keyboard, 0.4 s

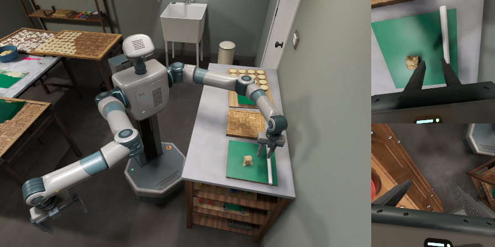R -500 922 331, 0 100 0, 79 0 61, 128. L 423 1013 712, -2 100 1, 98 2 -19, 44. Base. Camera 1971, -1 72 69, 100 1 0

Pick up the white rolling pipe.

L> d27 f3 s3 x1
